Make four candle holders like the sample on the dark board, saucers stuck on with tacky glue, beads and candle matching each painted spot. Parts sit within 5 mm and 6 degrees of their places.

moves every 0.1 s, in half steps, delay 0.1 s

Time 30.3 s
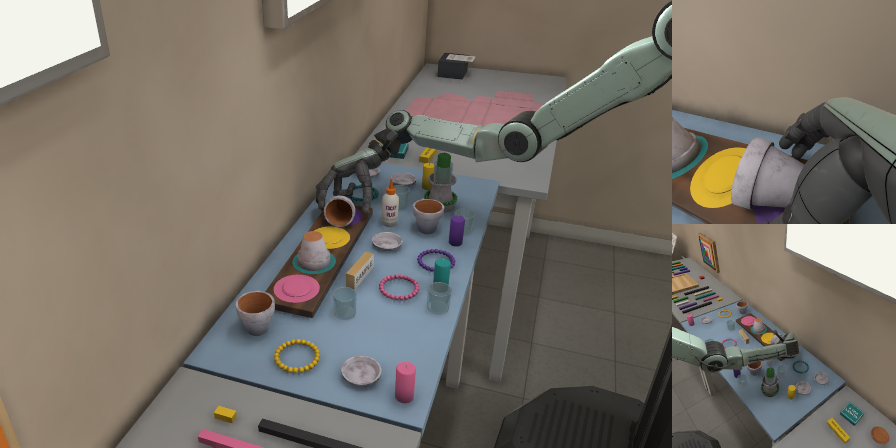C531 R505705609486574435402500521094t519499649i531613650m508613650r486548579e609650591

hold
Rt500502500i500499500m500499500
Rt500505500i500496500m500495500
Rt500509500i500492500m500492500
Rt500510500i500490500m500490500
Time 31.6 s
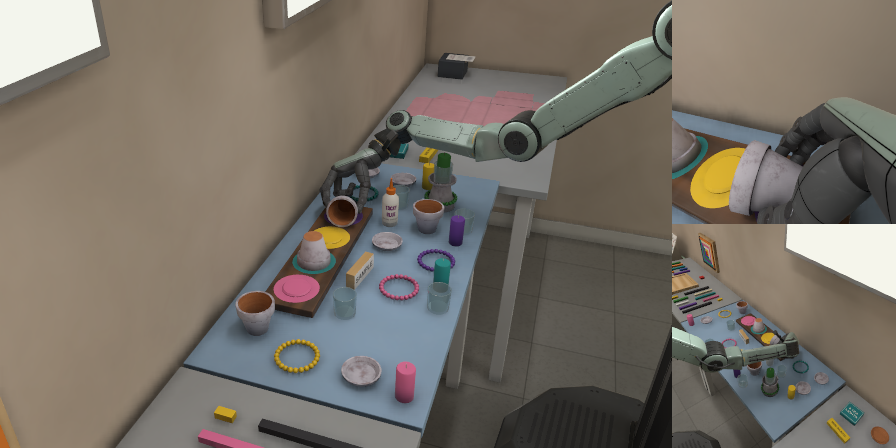C531 R505705609486575435402500521055t519517649i531593650m508590650r486548579e609650591

R500496498502500500500t501513498i499493499m500495498
R499468496509496498500t501512499r500500496
R496438489517492498500t501513498i499491499m500494499r500500497
R489420473528486496500r500500497
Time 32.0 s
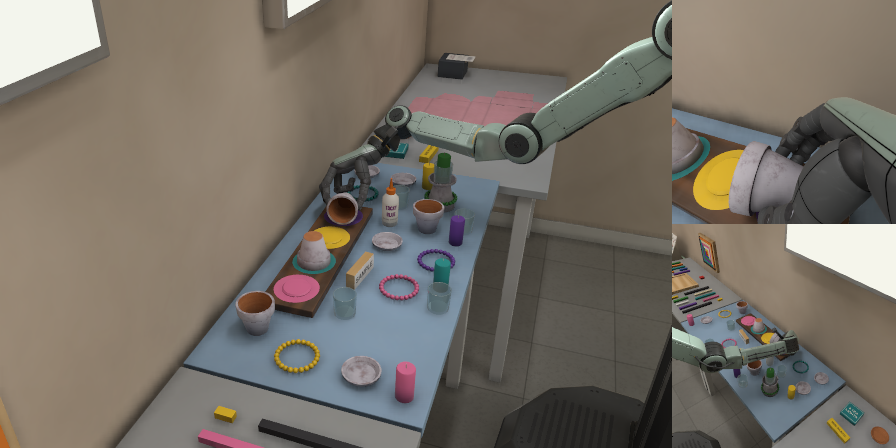C531 R504697608490581442401500517052t519519648i531592650m508588649r486549574e610652589

R485420456536482494500r500501497
R476426442542478495500r500501497
R471438424546474498500
R470452414549474500500r500501497
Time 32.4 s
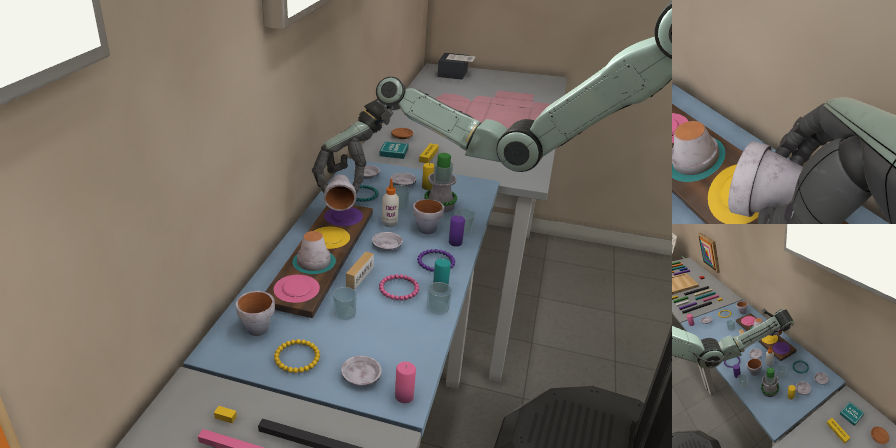C531 R500683597499594467400499502052t519519648i531592650m508588649r486550571e605652580

R473466410551474501500
R475478409551474503500
R473484410550474507500r500501498
R474490412549474511500
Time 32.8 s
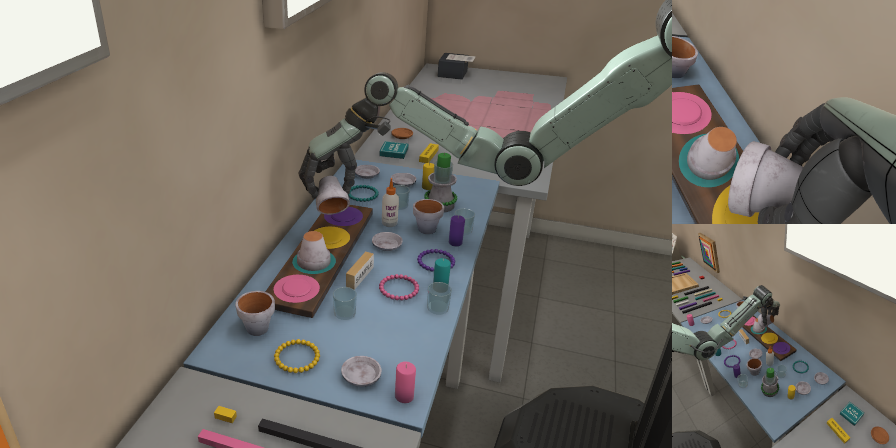C531 R494678578498600506402499482052t519519648i531592650m508588649r486551568e601654565

R476496413548474513500
R476500411548474515500
R476502413548474517500
R478506411547474520500
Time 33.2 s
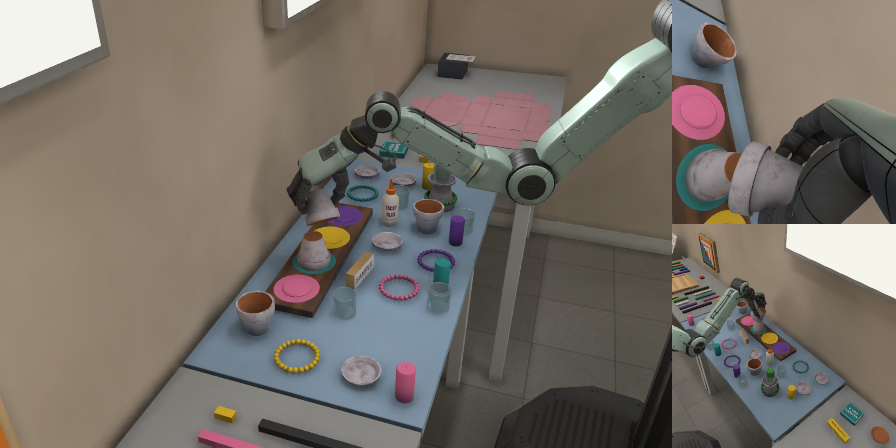C531 R488677560483590541407499463052t519519648i531592650m509588649r486551567e603658550

R478512411544474522500
R477524409544476524500
R475538409543476528500
R479560418541476527500
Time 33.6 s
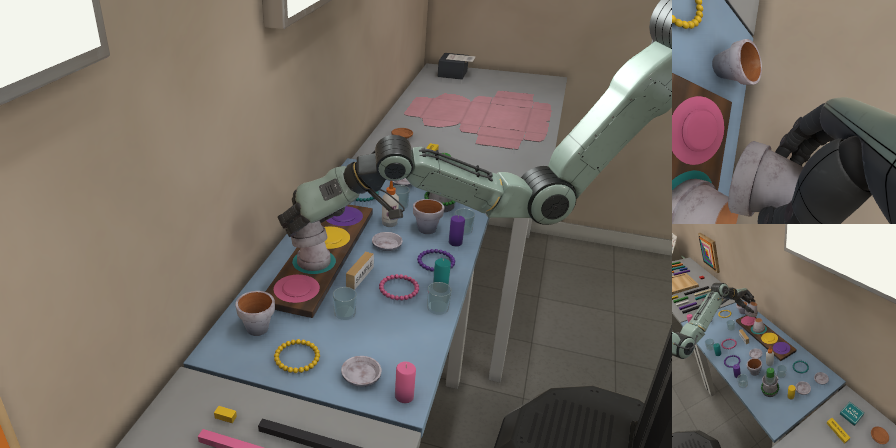C531 R482682541459566563416499446052t519519648i531592650m509588649r486551567e611662538

R487582440535478526500
R494586464524482520500
R499574487510490510500
R500548500
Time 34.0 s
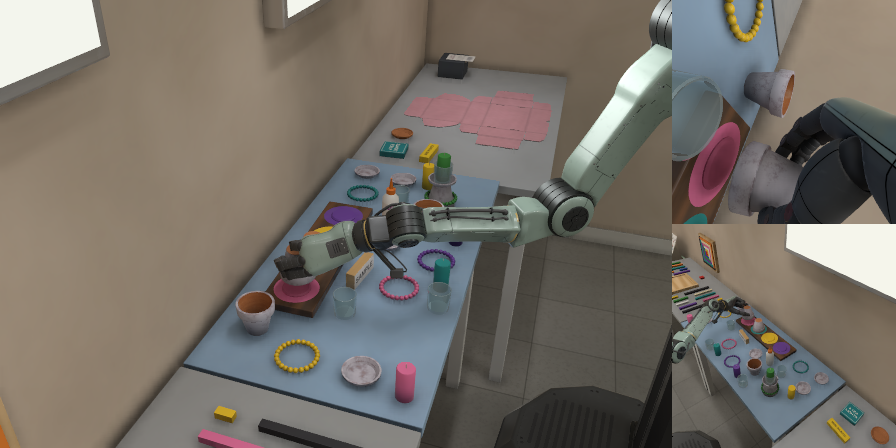C531 R479697532443546568423499436052t520519648i531592650m509588649r486551567e617666535

R501524504
hold
hold
hold
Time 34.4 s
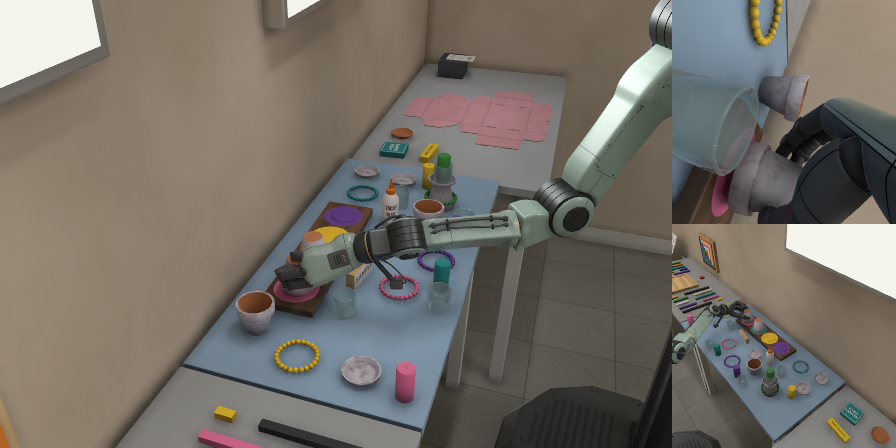C531 R479700532442546567424499435052t520519648i531592650m509588649r486551567e617666536

hold
hold
R500496500
hold
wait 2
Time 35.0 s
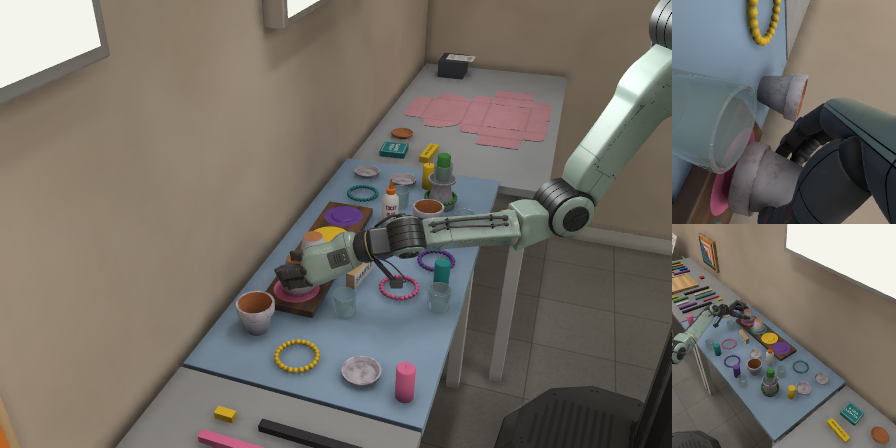C531 R479700532442546567424499436052t520519648i531592650m509588649r486551567e617666536

R496514499496500501500
R492524500494500501500
R494518501496500501500
hold
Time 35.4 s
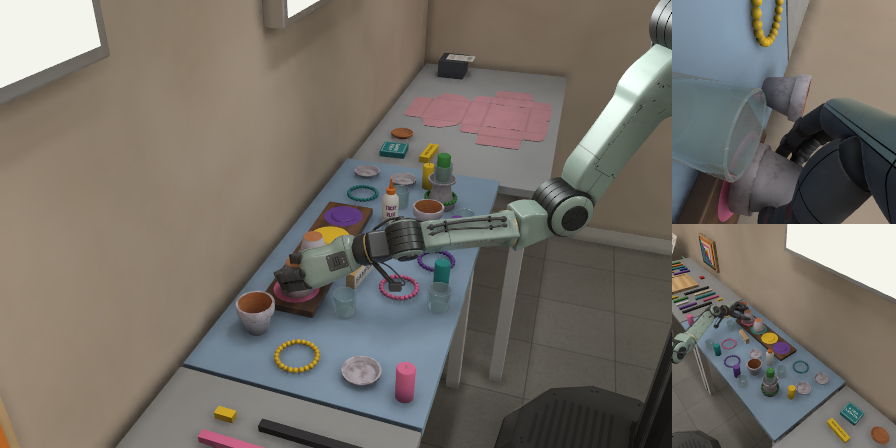C531 R478703532442548566423496436052t520519648i530592650m509588649r486551567e616665536

hold
hold
Rt501510499i500494499m499497499
Rt500504500i500498500m500499500
Rt500499500i500501500m500501500
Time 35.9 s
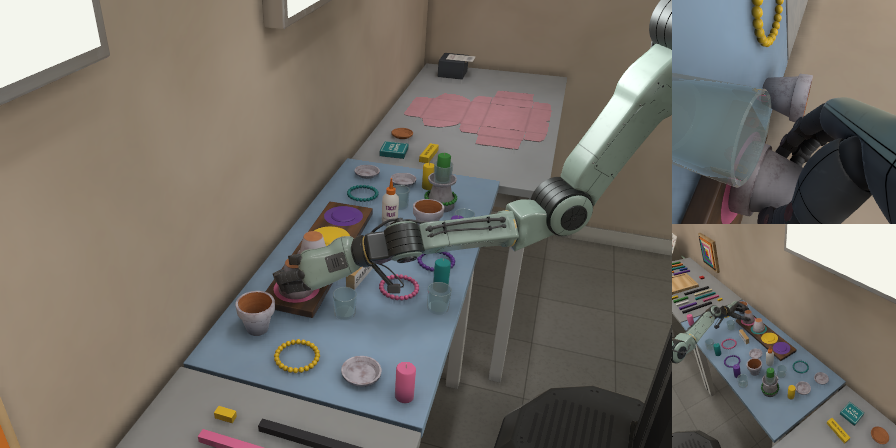C531 R478703532442548566424496436055t519517648i530593650m508589650r486551567e616665536

hold
Rt500499500i500501500m500501500
Ri500501500m500501500
Rt501497500i500503500m500503500
Rt501494500i500507500m500509500r500499504
Rt501491500i500509500m500513500r500497507
Rt500490500i500511500m500514500r500498509
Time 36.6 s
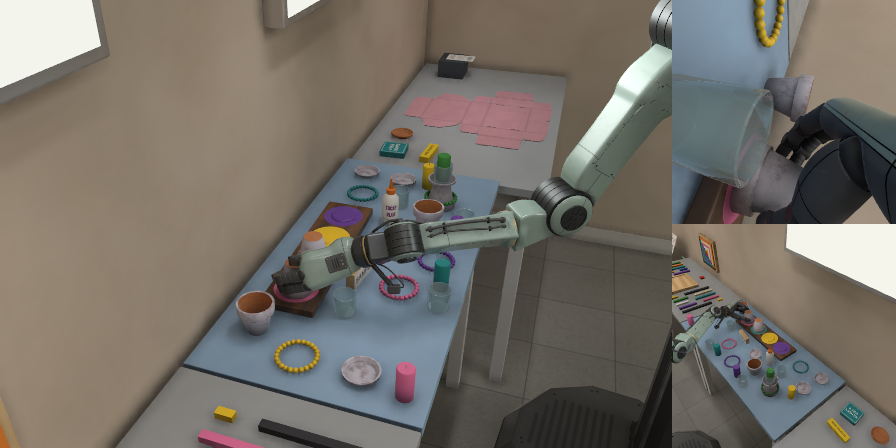C531 R478704532442548566424496436068t520511649i530600650m508597650r486550571e616665536

Rt500490500i500511500m500513500r500499507
Rt500491500i500510500m500511500r500500505
R500500500r500500503
Rt500498500r500500502
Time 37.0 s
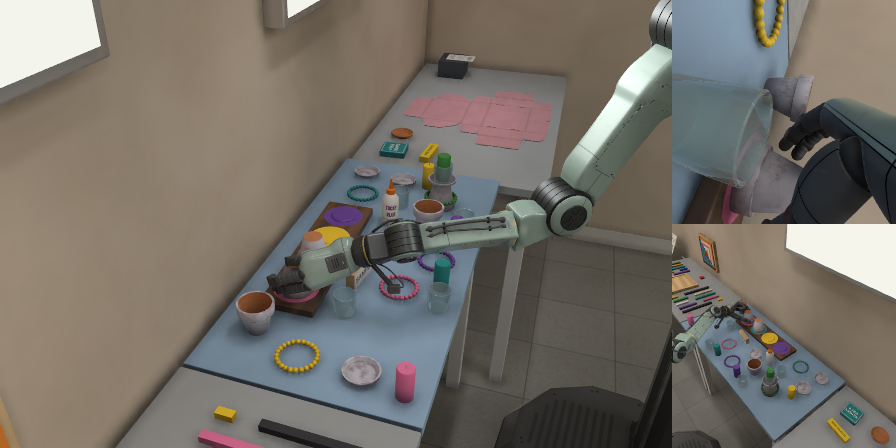C531 R478704532442548566424496436093t520500649i530612650m508612650r486549578e616665536

R500494500
R500470500
R498442498
R486420479497496495500
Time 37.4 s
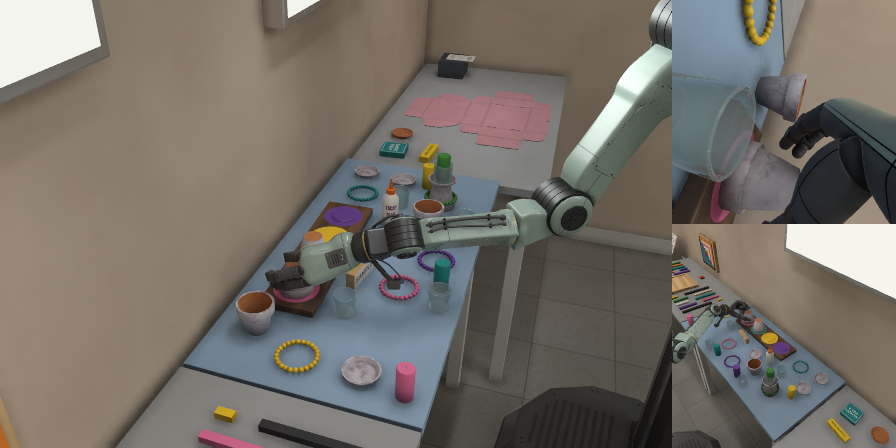C531 R478697532442548566424496436094t520500649i530613650m508613650r486549579e616665536

R469414456495492493500
R450438430496490491500
R441474413496490491500
R445504416496490491500
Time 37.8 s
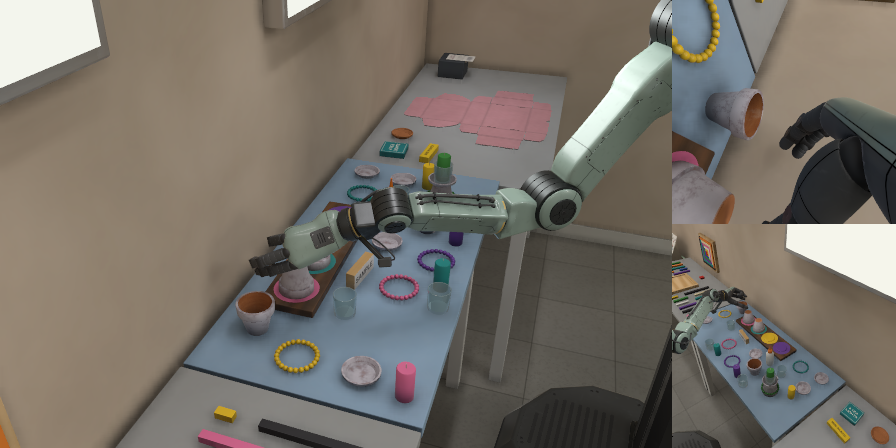C531 R468684517441554560428499430094t520500649i530613650m508613650r486549579e604656530

R454524431495490493500
R466536448495492495500
R480550469495494495500
R490546488
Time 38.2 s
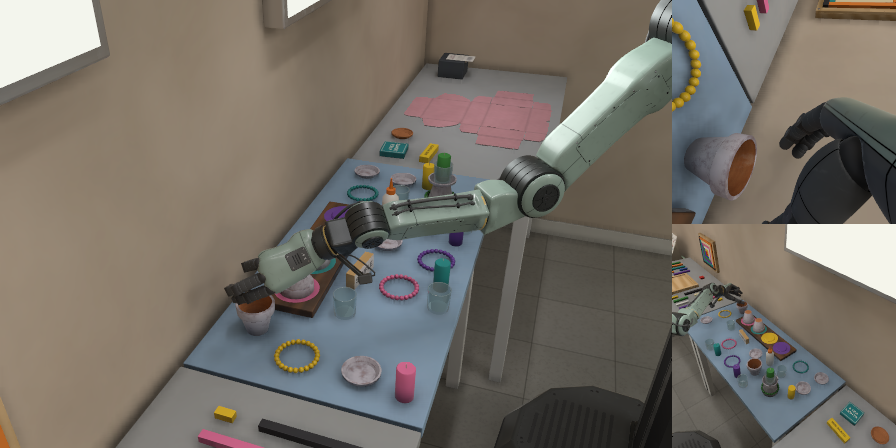C531 R460692505441558556432500427094t520500649i530613650m508613650r486549579e594645524

R498524498
hold
hold
hold
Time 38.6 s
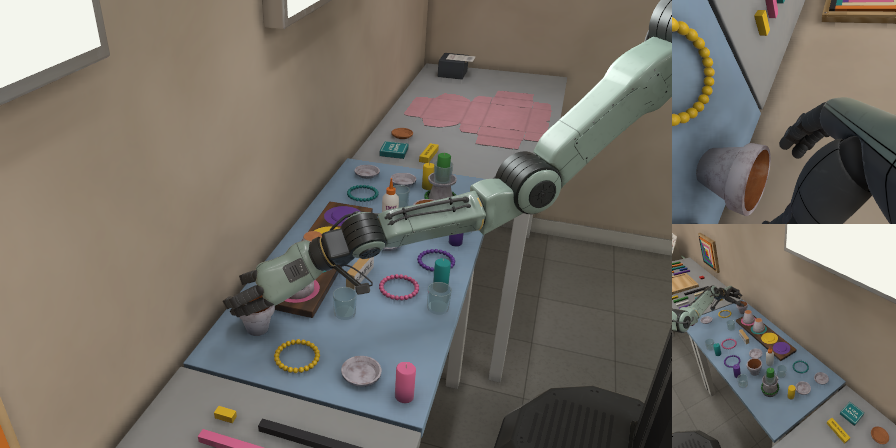C531 R460695504440559555432500426094t520500649i530613650m508613650r486549579e593645524

R500526500
R500548502
R500548500500498500500
R502538500
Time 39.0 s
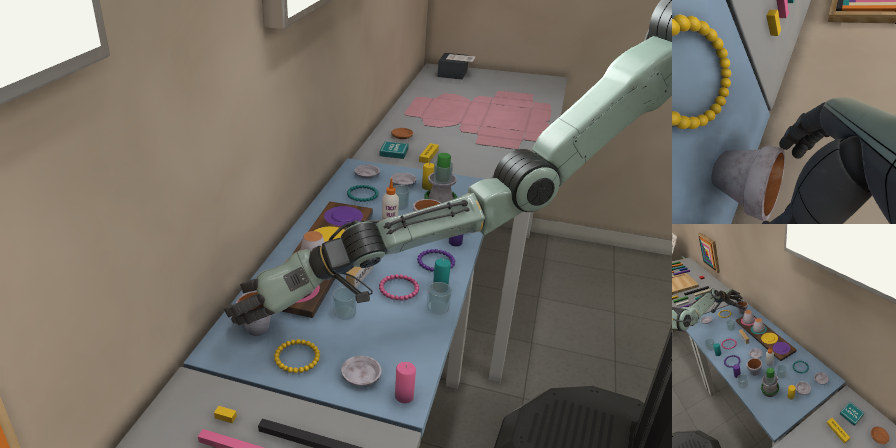C531 R459703504440559555433500426094t520500649i530613650m508613650r486549579e591643523

R502520500
hold
hold
hold
Rt500504500i500497500m500496500
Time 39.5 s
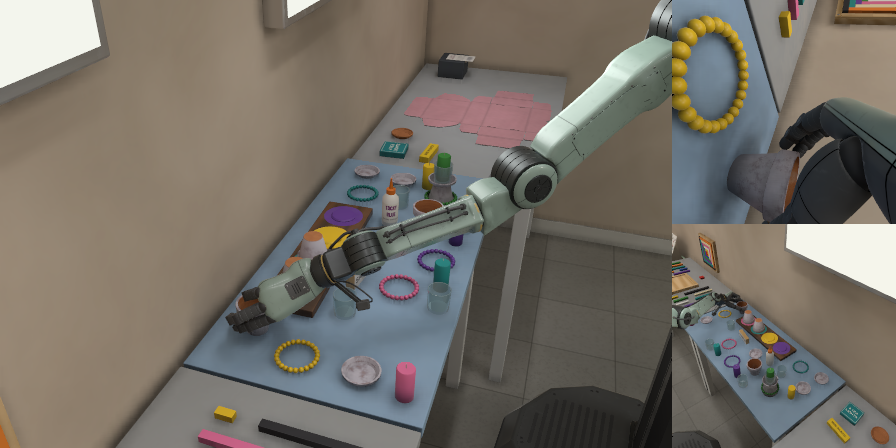C531 R460705504440559554433500426094t520500649i530613650m508613650r486549579e590642523

Rt500508500i500494500m500493500
Rt500511500i500491500m500490500
Rt500512500i500490500m500489500
Rt500510500i500489500m500489500
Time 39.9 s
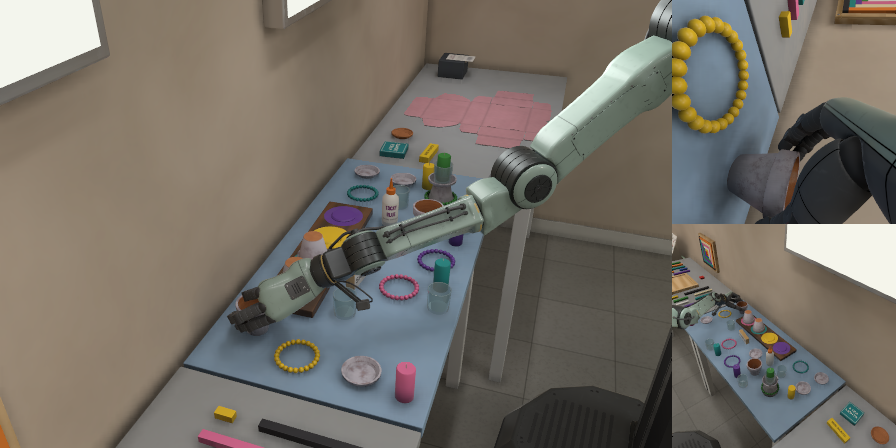C531 R460705504440559554433500426073t520510649i530602650m508603650r486549579e590642523

Rt500501500i500501500m500499500
Rt500506500i500501500m500498499r500500498
Rt500512500i500499500m500497499r500500496
R500486502m500495499
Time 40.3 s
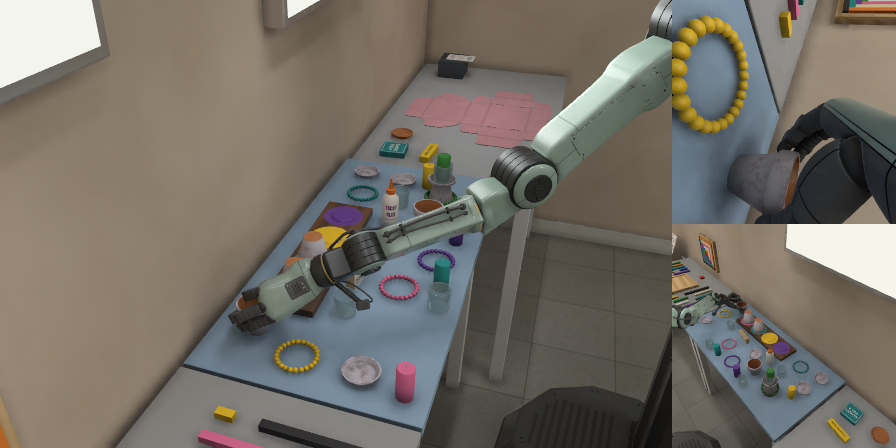C531 R460705505440559554433500426071t520512649i531602650m508604650r486549577e590642523

R500460502t500513499i500494500m500491499r500500497
R500434508497504497500m500490499r500500497
R506416520490510490500r500500497
R510412529485514484500r500501497
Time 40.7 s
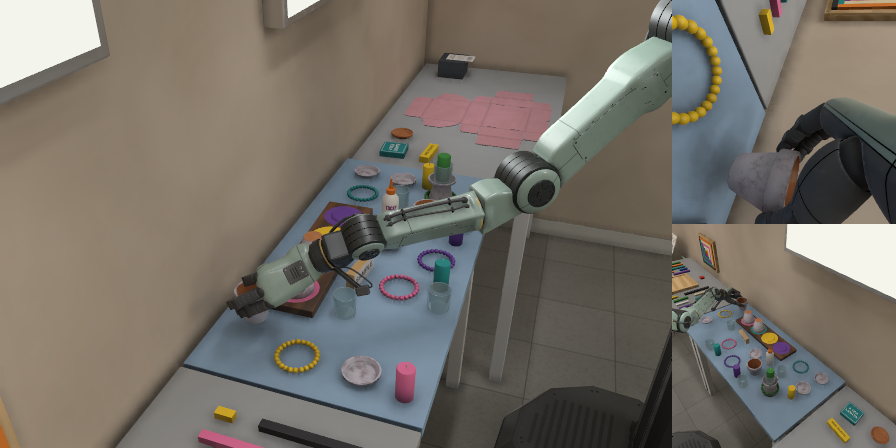C531 R460692507444563554430500428070t520512649i531601650m508603650r486549573e593645525

R519420555481518482500r500501497
R528432586476524478500
R536450608471528475500r500501497
R540466617467530474500
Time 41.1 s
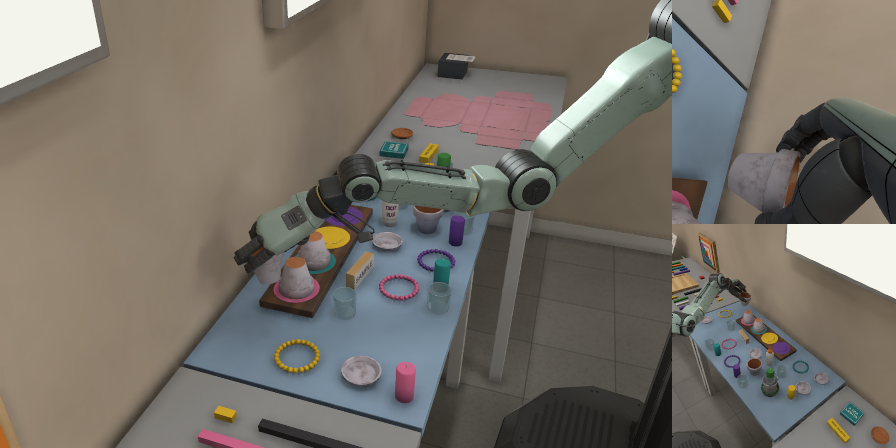C531 R467678523464580548420500440070t520512649i531600650m508603650r486550570e592647533

R542482620462532475500
R541490622460534477500r500501498
R541494623458534478500
R543498624457534480500
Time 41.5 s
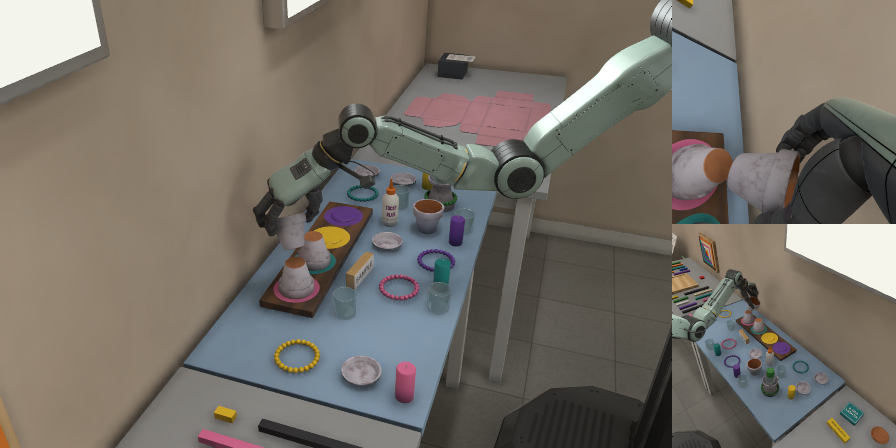C531 R478676552490597523407499464070t520512649i531600650m508603650r486551567e592648548

R544502626457534482500
R545508624456532486500
R545518622455530490500
R544532618459530493500
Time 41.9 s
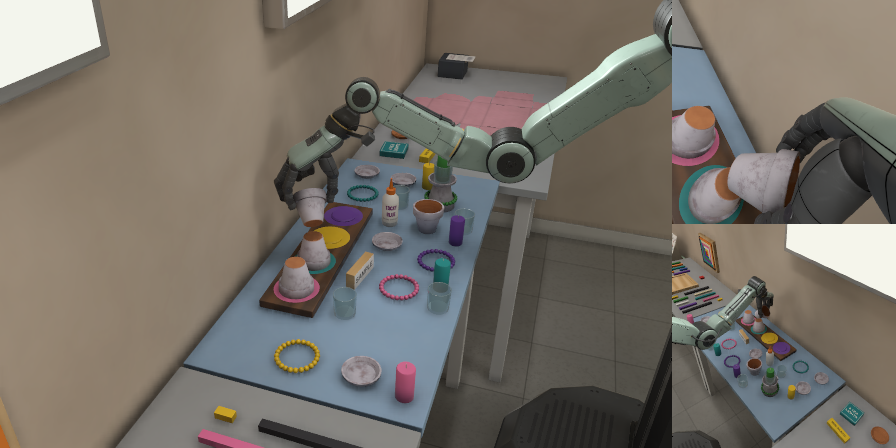C531 R488678575501600494401500484070t520512649i531600650m508603650r486551567e595649566

R542550609462528496500
R538568596464526498500
R528580568471520500500
R516582538480516500500
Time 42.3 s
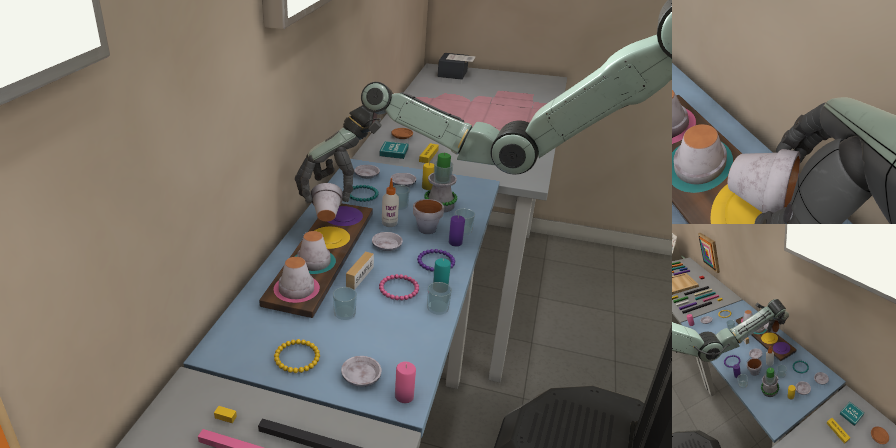C531 R496695595499594465400500505070t520512649i531600650m508603650r486551567e603651579

R507568516488510499500
R503546505494506501500
R500522500
R500506500
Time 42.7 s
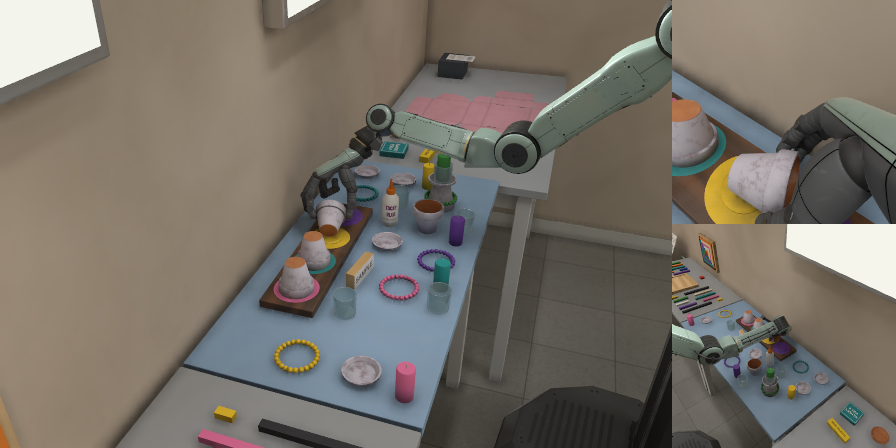C531 R496703596497592460400501509070t520512649i531600650m508603650r486551567e604652580

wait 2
Rt500510500i499497500m500493500
Rt500504500i500499500m500497500
Rt500499500i500501500m500501500
hold
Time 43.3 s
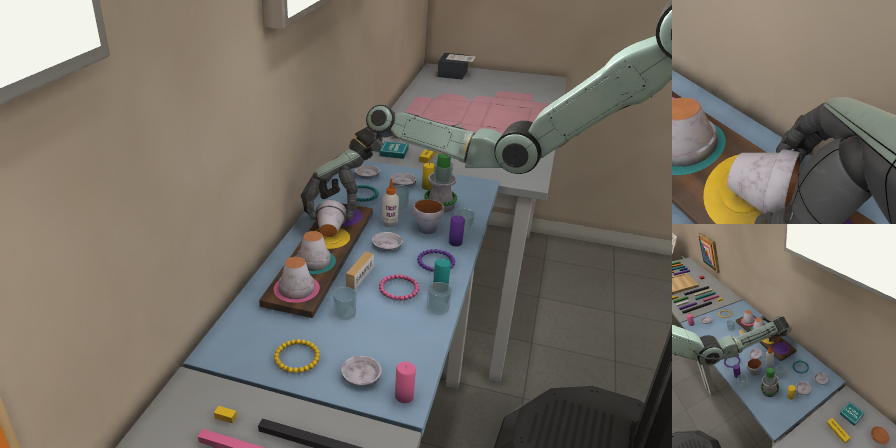C531 R496703596497592461400500509073t520510649i531601650m508604650r486551567e604652580

Ri500501500m500501500
Rt500499500i500501500m500501500
Rt500498500i500503500m500503500
Rt500492500i500506500m500506500r500499503
Rt500490500i500509500m500509500r500498507
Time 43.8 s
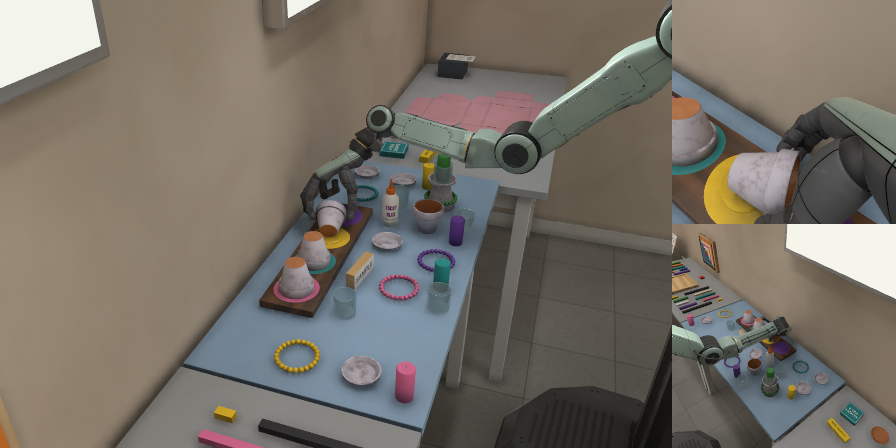C531 R496703596497592461400500509078t520508649i531604650m508607650r486551568e604652580

Ri500509500r500498509
Rm500503500r500498508
Rr500499505
R500498500502500500500r500500503
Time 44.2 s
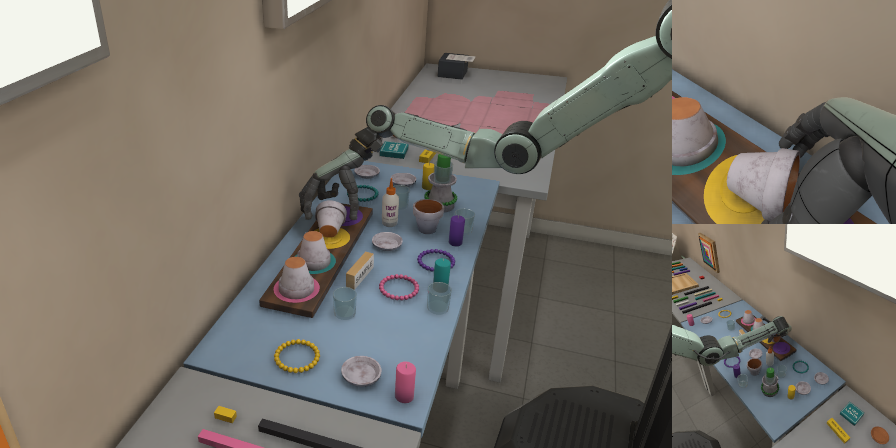C531 R496703596497592461400500509094t520500649i531613650m508613650r486548578e604652580

R499492496515498499500r500500502
R500484492529498498500
R499480484542500495500
R497480475552500495500
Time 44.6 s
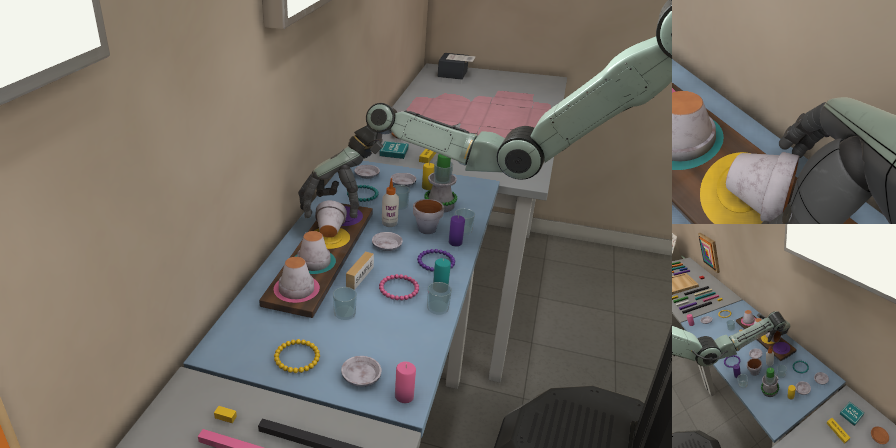C531 R496700595499599485400500508094t520500649i531613650m508613650r486548579e606655574

R496488471559500494500
R497498469561500495500
R497508469561500495500
R496516472559500494500
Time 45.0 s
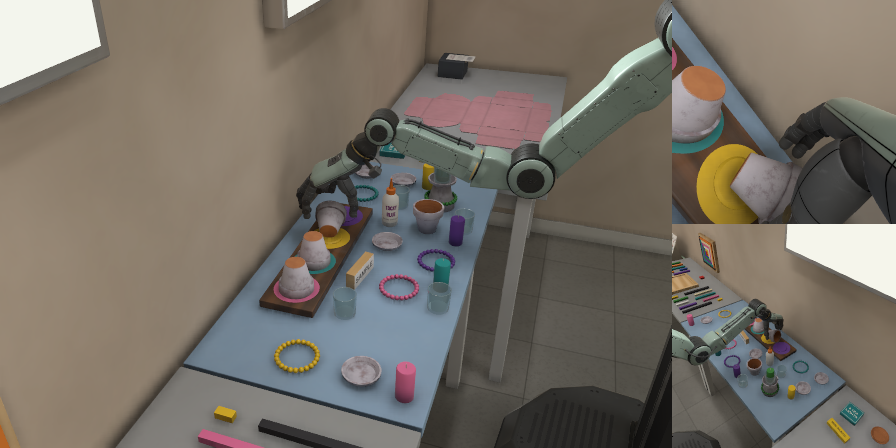C531 R496700590503595530400500509094t520500649i531613650m508613650r486548579e607660560

R496522479557500494500
R498526483555500493500
R499526487546498496500
R500520492533498497500
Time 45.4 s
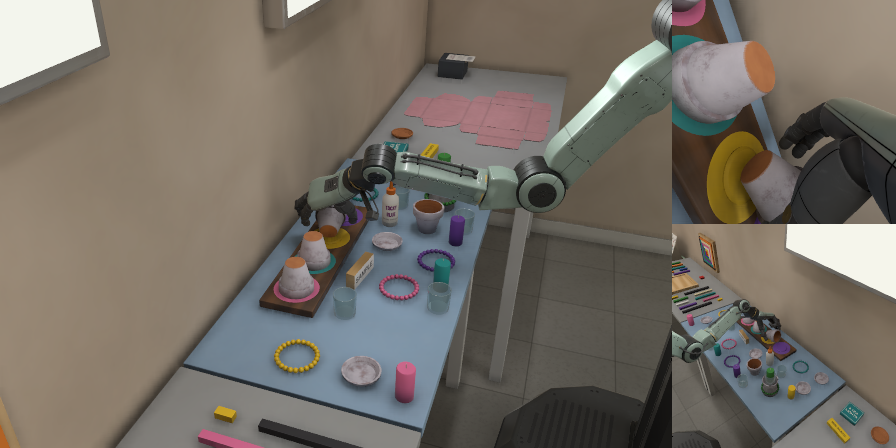C531 R495704588506580560400500509094t520500649i531613650m508613650r486548579e608661551

R501512496517500498500t499500500
hold
hold
R500502500500498500500
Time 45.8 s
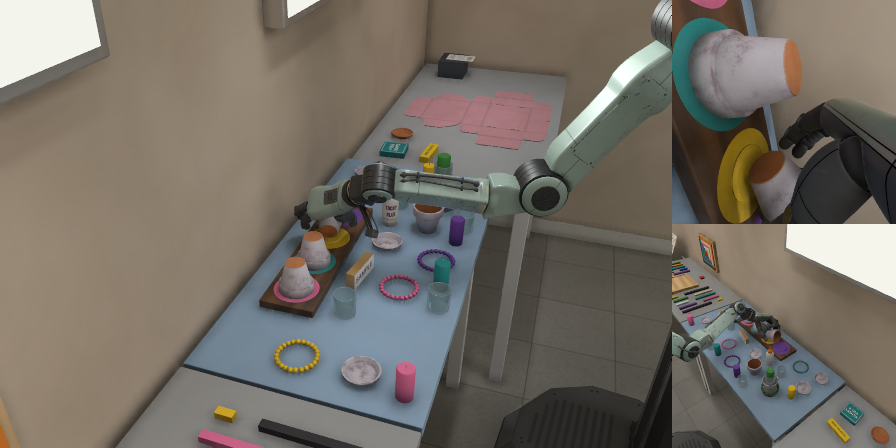C531 R495705588506575566400501509094t519499649i531613650m508613650r486548579e608661549

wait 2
Rt500502500m500499500
Rt500505500i500497500m500495500
Rt500509500i500493500m500492500
Rt500511500i500490500m500489500
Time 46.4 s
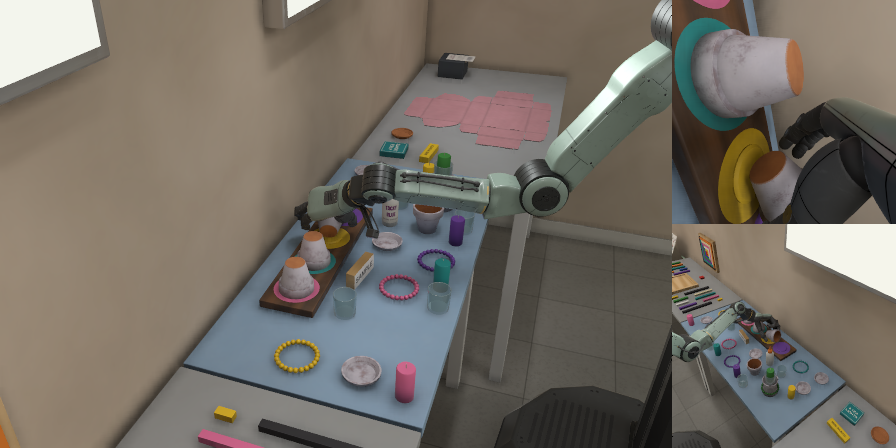C531 R495705588506575566400501508089t519502649i531611650m508610650r486548579e608661549

Rt500511500i500489500m500489500
Rt500511500i500490500m500489500
Rt500510500i500490500m500489500
Rt500510500i500489500m500489500
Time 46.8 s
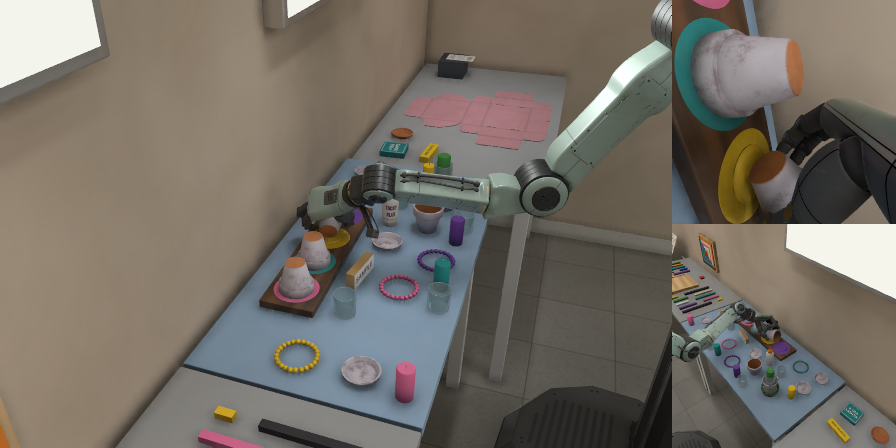C531 R495705588506575566400501508062t519516649i531598650m508597650r486548579e608661549

Rt500503500i500494500m500499500
Rt500502500i500501500m500499499r500500499
Rt500507499i499501499m500497498r500500497
Rt500510499i499498499m500493498r500500496
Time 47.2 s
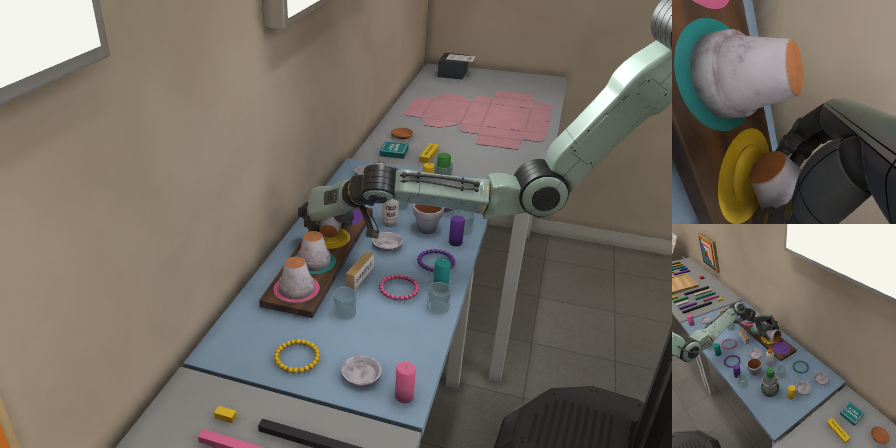C531 R495705588506575566400501508056t520518649i531592650m508595650r486548579e608661549

R502496500
R502472500t500512499i500495500m500490499r500500497
R500448502494502501500i500495500r500500497
R499452504475504503500t500513498m500490498r500500497
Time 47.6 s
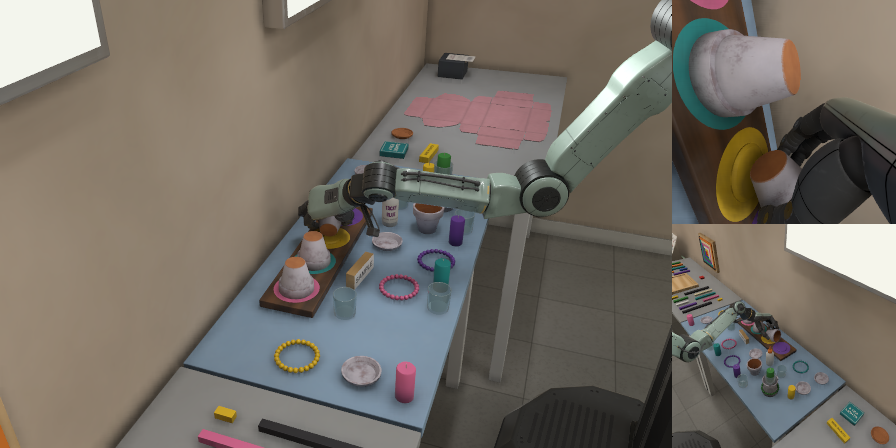C531 R495701588506575566400501508053t520520649i530591650m508594650r486548575e608661549

R500474508454504506500r500501497
R502488511443504508500r500501497
R502490511439504507500
R502490511439504507500r500501497
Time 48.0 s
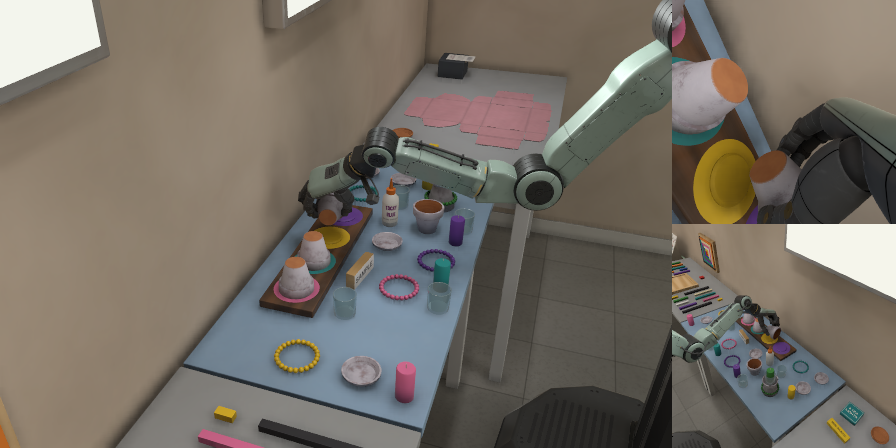C531 R495696588503594535401499511053t520519649i531590650m509593650r486549571e607660558

R502492511441504508500
R502494511441504508500
R502496511441504510500t499513498r500502499
R502498511441504510500
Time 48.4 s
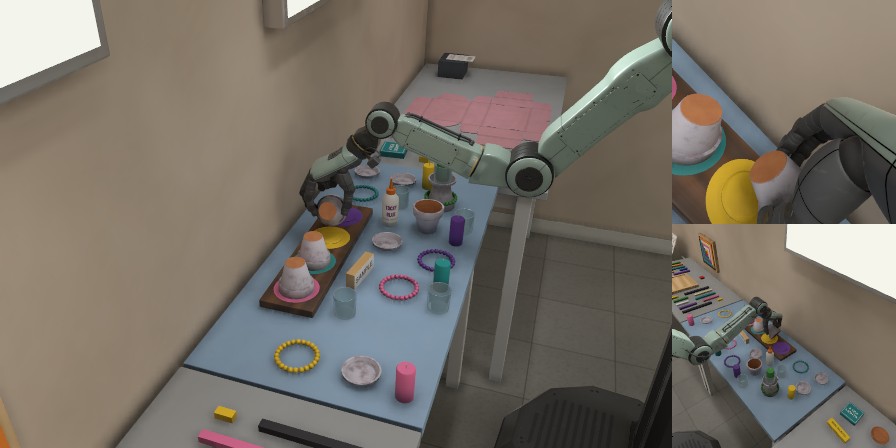C531 R495695588498600491401499514053t520519649i531590650m509593650r486550568e607657569

R504500509441506510500
R505502507440506512500
R503504505440504512500
R503504505440504512500
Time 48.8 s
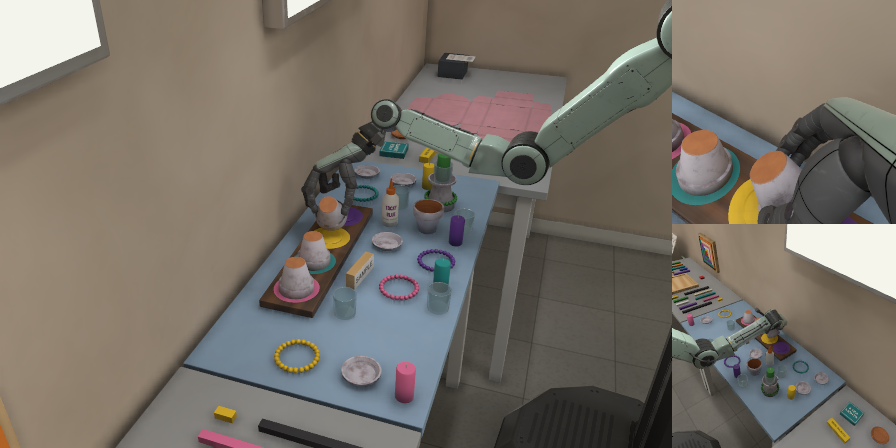C531 R496694588490585448402499517053t519519649i531590650m509593650r486552568e608655578

R503506505442504512500
R503510503448504511500
R502512500455504511500
R502522498468502507500
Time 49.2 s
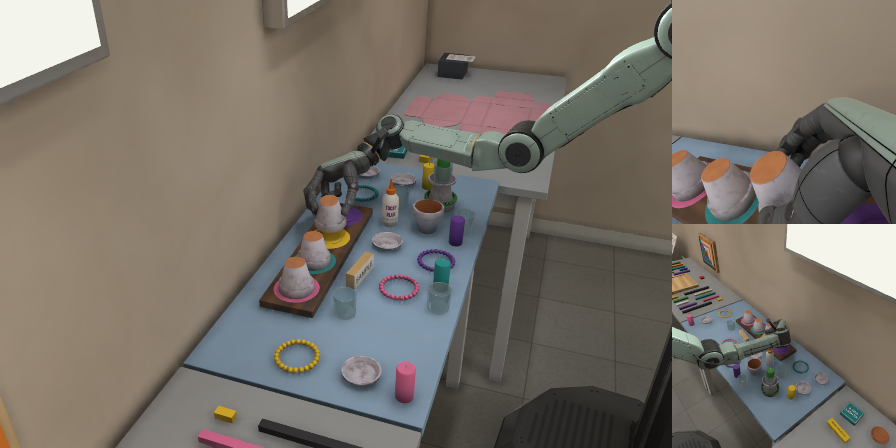C531 R496695587482556419402498520053t519519649i531590650m509593650r486552568e607651585

R502536500487502503500
R500534500
hold
R500502500
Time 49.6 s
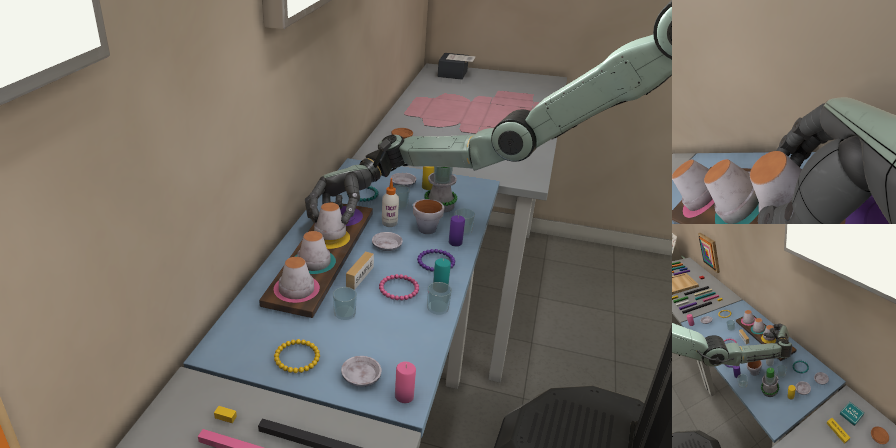C531 R496701587480546414402498521053t519519649i531590650m509593650r486552568e604647588

hold
hold
R498506500t501513498
R497514497
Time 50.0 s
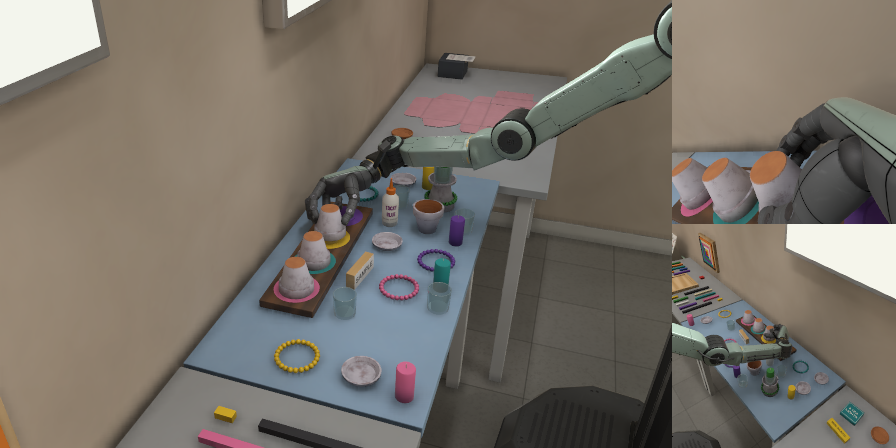C531 R496701587480547414402498521053t519519649i531590650m509593650r486552568e604647588

R497516497
R497512497
R498508498
hold
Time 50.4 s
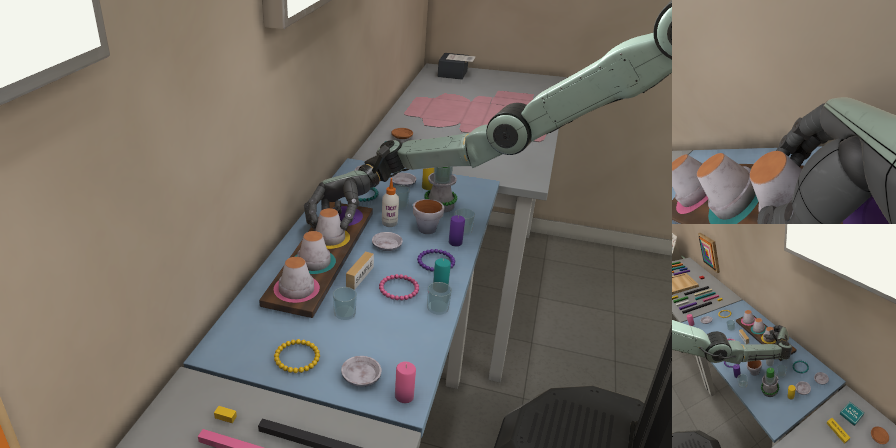C531 R495704587480547414402498521053t520519649i531589650m509593650r486552568e601644590

hold
Rt501510499i500498499m499494499
Rt500503500i500499500m500498500
Rt500499500i500501500m500501500
hold
Rt500499500i500501500m500501500
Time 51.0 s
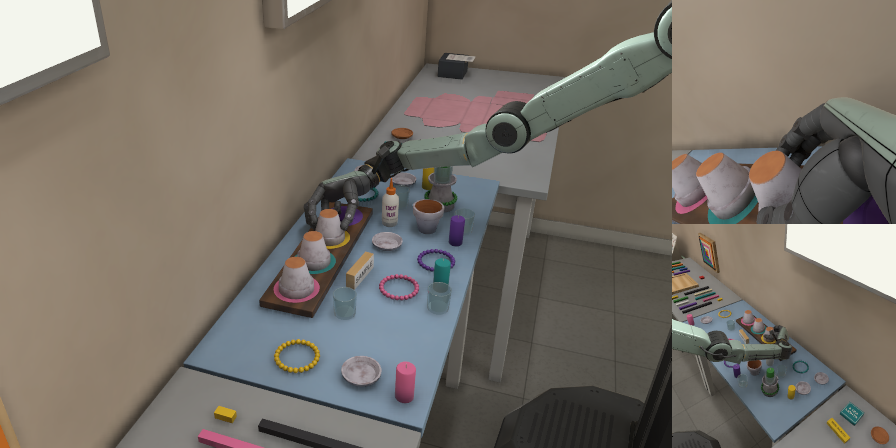C531 R495704587480547414402498521056t520517649i531591650m509595650r486552568e601644590

Ri500501500m500501500
Rt499497500i500504500m500503500
Rt499493500i500509500m500507500r500498504
Rt499490500i500512500m500510500r500497507
Rt500490500i500512500m499511500r500497508
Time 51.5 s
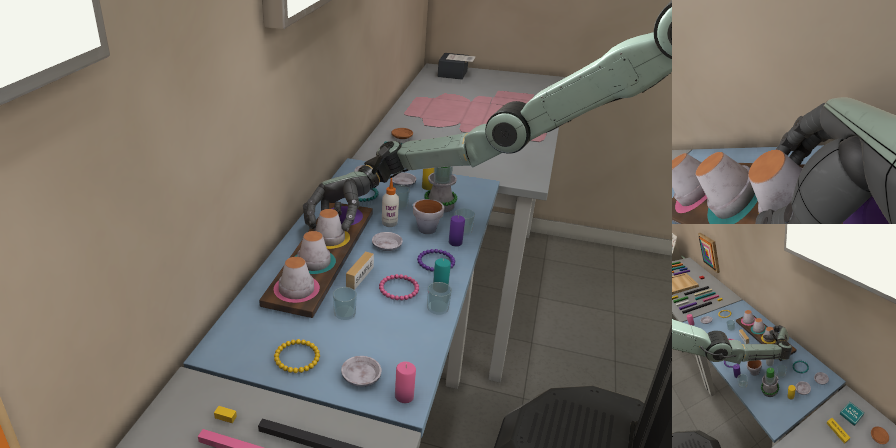C531 R495704587480547414402498521070t519511649i531599650m509601650r487550571e601644590

Rt500490500i500511500m499510500r500499507
Rt500492500i500510500m500508500r500499505
Ri500506500r500500503
Rm500502500
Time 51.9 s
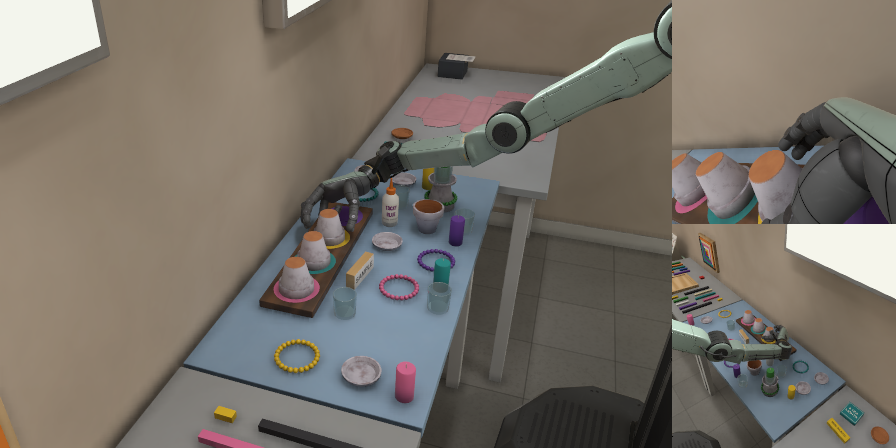C531 R495704587480547414402498521093t519500649i531612650m508613650r487548579e601644590

R500496500r500500501
R500480500
R500462500502498500500
R506452501508496500500
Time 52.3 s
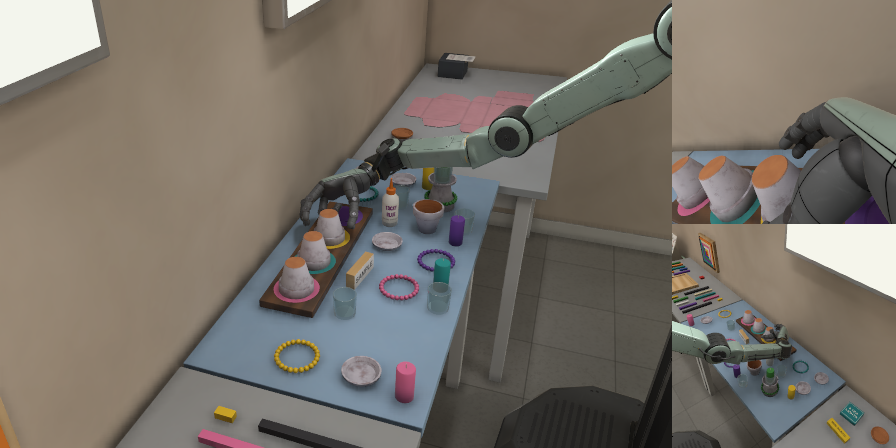C531 R495700587480547414402498521094t519500649i531612650m508613650r487548580e604647588

R510448502515494497500
R512448501517492496500
R524452503523486497500
R540460507531482497500
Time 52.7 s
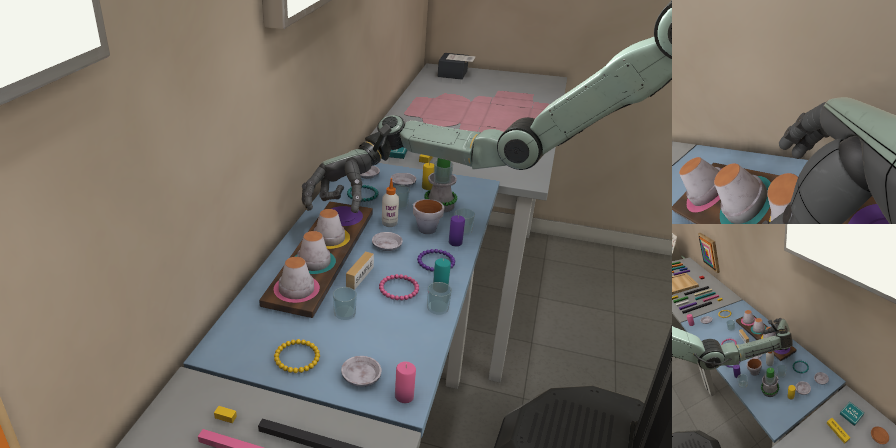C531 R499689588487560421401497514094t519500649i531612650m508613650r487548580e608653585

R551464509536480496500
R560472507542476497500
R566480508548474498500
R566488508551472501500
